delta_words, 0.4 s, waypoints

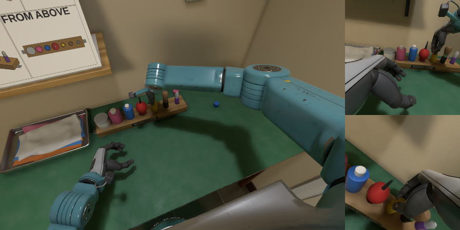R -89 513 472, 0 100 -4, -28 3 96, 10, tips 17 32 124, 21 55 124, 5 59 124. L -165 530 232, 58 67 47, 63 0 -78, 52, tips 15 -14 124, 21 -81 126, 4 -80 125. Base. Head -20 53. Camera 1365, 0 79 61, 100 0 0

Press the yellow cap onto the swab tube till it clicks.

R right 1 near 1 tipaway 0 close 10t499522492i500494498m499487494 L right 0t500500500i500500500m500500500 B500500500
